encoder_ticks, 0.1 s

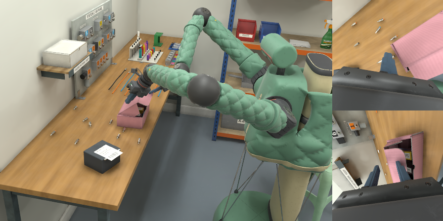R joints 126 31 -117 128 -127 76 18, 722 -43 170, 82 -5 -57, -57 3 -82, 46. L joints 128 39 -122 115 80 -59 30, 798 131 165, 57 -6 -82, -63 -68 -39, 0. Torso joints 457. Base. Camera 459 1754 990, 8 -88 -46, -99 -12 6
3481,2405,715,3505,604,2913,2252,46,3508,2497,663,3356,2954,1377,2390,0,457,0,0,2048

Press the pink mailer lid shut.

3481,2405,715,3505,603,2913,2253,46,3488,2462,674,3308,3025,1392,2259,0,457,0,0,2048
